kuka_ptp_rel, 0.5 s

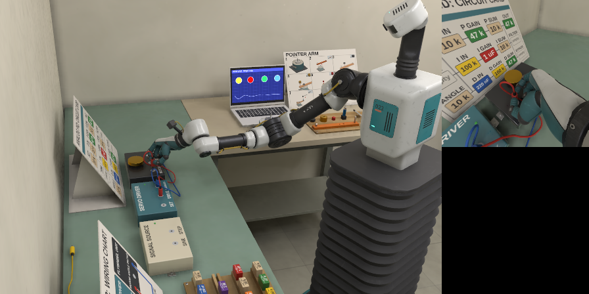R joints 21 39 72 -1 -59 105, 539 -632 79, 61 -4 -79, -6 -100 0, 3, tips 18 33 107, 19 57 108, 7 45 63, -10 43 56, -22 42 51. Torso joints 350. Base. Camera 1383 713 977, -59 -67 -46, -76 65 4

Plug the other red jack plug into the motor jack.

PTP_REL {A1 0.09, A2 -0.63, A3 -1.58, A4 -0.69, A5 1.44, A6 0.19}
GRIP(0.4)
